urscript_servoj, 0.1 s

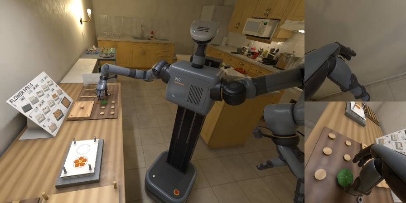R joints -40 44 57 98 93 -86 -62, 211 -649 934, 1 0 -100, 91 41 1, 62, tips 17 8 123, 27 86 125, 6 85 125, -13 40 66. L joints 61 136 -60 130 -97 72 -99, 379 443 1116, -1 0 -100, -50 -87 1, 96, tips 17 13 122, 29 -106 123, 6 -107 125, -18 -107 121. Torso joints 695. Camera 839 223 1548, -72 -45 -53, -57 82 8
servoj([-0.7028, 0.7668, 0.9870, 1.7169, 1.6271, -1.4929, -1.0813]) # right
rq_move(91) # right
set_thumb([0.017, 0.008, 0.123]) # right
set_index([0.027, 0.086, 0.125]) # right
set_middle([0.006, 0.085, 0.125]) # right
set_ring([-0.013, 0.040, 0.066]) # right
servoj([1.0619, 2.3692, -1.0550, 2.2717, -1.6990, 1.2483, -1.7231]) # left
rq_move(0) # left
set_thumb([0.017, 0.013, 0.122]) # left
set_index([0.029, -0.106, 0.123]) # left
set_middle([0.006, -0.107, 0.125]) # left
set_ring([-0.018, -0.107, 0.121]) # left
set_torso([0.695])

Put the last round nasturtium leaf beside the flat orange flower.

servoj([-0.6957, 0.7611, 0.9711, 1.7085, 1.6175, -1.4824, -1.0917]) # right
set_thumb([0.017, 0.007, 0.123]) # right
set_middle([0.006, 0.086, 0.125]) # right
